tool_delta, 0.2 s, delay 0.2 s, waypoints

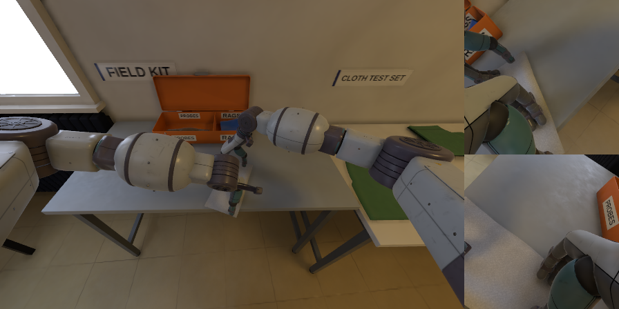R 22 597 531, 28 96 -6, -94 28 21, 44, tips 21 26 153, 30 90 154, 6 91 154. L 7 597 321, -7 96 -28, -22 -29 -93, 45, tips 21 -25 153, 30 -90 155, 6 -91 155. Base. Head 0 45. Camera 1447, 0 71 71, 100 0 0

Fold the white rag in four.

R512518497500494480503t500501500i500505501m501500500 L521501502499506479503t500500500i500497501m500500500 B500500500
